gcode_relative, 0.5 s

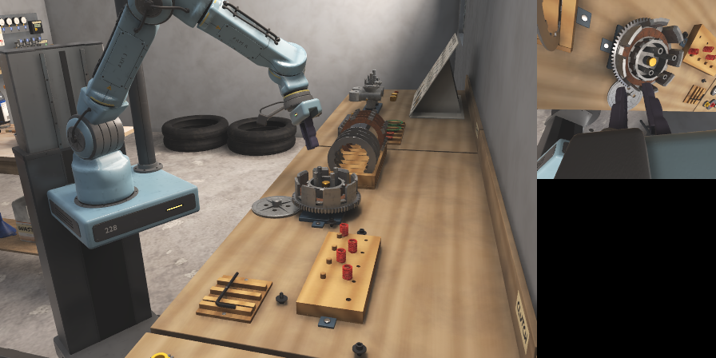R 517 325 130, 44 -6 -90, 82 -37 43, 20. Base. Camera 1305 -438 460, -73 59 -35, 64 77 -5

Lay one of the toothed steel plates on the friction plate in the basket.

G91 G1 X-5.0 Y38.0 Z27.6 A13.1 B6.0 C-13.8 S14.0
